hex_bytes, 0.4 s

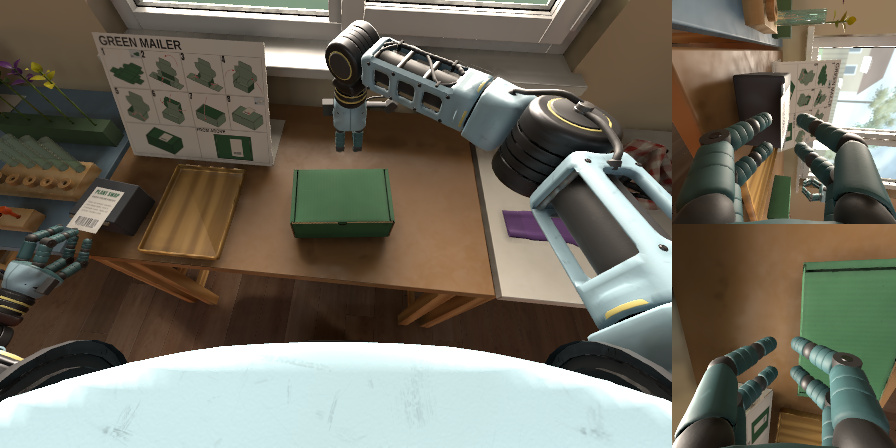R 28 473 467, 0 99 14, 1 14 -99, 14, tips 19 -15 131, 19 15 131, -19 15 131, -19 -15 131. L -583 550 256, 22 13 97, 3 -99 13, 25, tips 18 20 131, 19 -20 131, -19 -21 131, -19 20 131. Base. Head 0 62. Camera 1411, 0 88 47, 100 0 0

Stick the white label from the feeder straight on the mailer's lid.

800800800800800800DF78008008008008008008008008008008008007FE7E89036CA7FE803C72800800800800800800800800800800800800800800800800800
